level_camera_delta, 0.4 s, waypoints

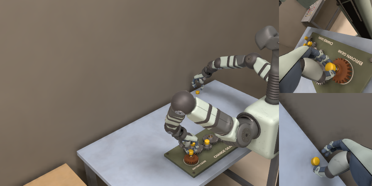R 305 1156 1933, 1 100 -1, -68 1 73, 39, tips 13 14 104, 20 65 105, 5 65 105, -8 34 55. L 180 1132 1298, 0 100 0, -91 0 -42, 17, tips 12 -22 104, 20 -52 106, 5 -53 105, -8 -36 47. Base. Camera 1209, -3 52 85, 100 6 0

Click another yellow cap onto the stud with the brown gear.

R496507511501507501499t500500500i500500500m500500500r500500500 L500500500500500500486t501484495i499510497m499506498r500500500 B500500500
